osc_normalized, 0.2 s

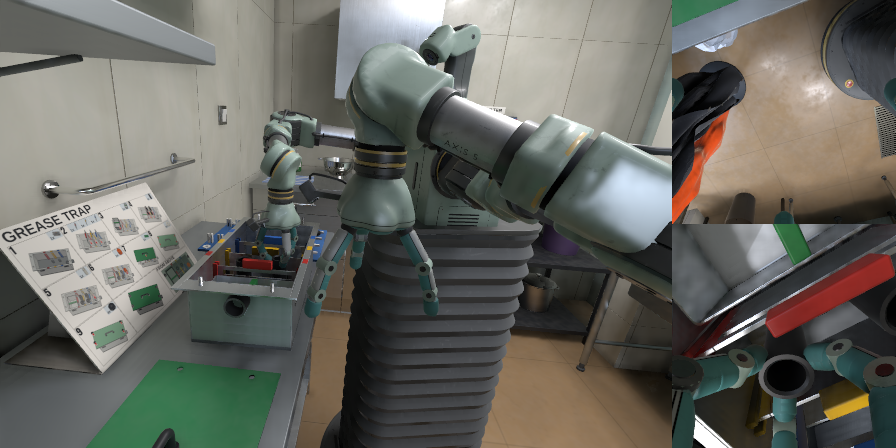R 409 15 133, 0 -2 -100, 35 -93 2, 30, tips 0 -21 145, 20 12 146, -20 12 146. L 284 410 276, 0 0 -100, 0 -100 0, 142, tips 0 82 147, 71 -41 147, -71 -41 147. Base. Camera 382 790 492, -13 -94 -32, -99 11 7

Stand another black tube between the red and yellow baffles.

[-0.005, -0.001, -0.025, 0.000, 0.000, 0.000, 0.79, 0.000, 0.000, 0.000, 0.000, 0.000, 0.000, 0.000, 0.000, 0.000, 0.000, 0.000, 0.000, 0.000, 0.000, 0.000, -1.00, 0.000, 0.000, 0.000, 0.000, 0.000, 0.000, 0.000, 0.000, 0.000, 0.000, 0.000, 0.000]
